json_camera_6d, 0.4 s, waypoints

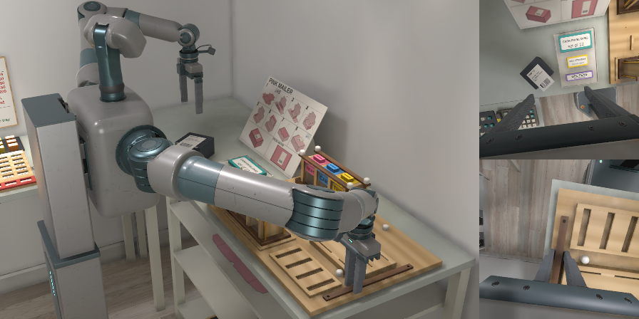R 308 339 1565, 1 89 45, -46 -39 80, 26. L -178 -205 2142, 1 90 45, 46 39 -80, 128. Base. Camera 1040, -1 -89 -45
{"right": {"position": [0.308, 0.339, 1.565], "rotation": [-0.886, 0.214, -0.411, -0.463, -0.392, 0.795], "gripper": 0.026}, "left": {"position": [-0.178, -0.205, 2.142], "rotation": [0.887, -0.215, 0.410, 0.462, 0.390, -0.796], "gripper": 0.128}, "base": [0.000, 0.000, 0.000]}

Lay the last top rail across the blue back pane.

{"right": {"position": [0.308, 0.339, 1.565], "rotation": [-0.887, 0.207, -0.414, -0.463, -0.391, 0.796], "gripper": 0.000}, "left": {"position": [-0.178, -0.205, 2.142], "rotation": [0.887, -0.215, 0.410, 0.462, 0.391, -0.796], "gripper": 0.128}, "base": [0.000, 0.000, 0.000]}
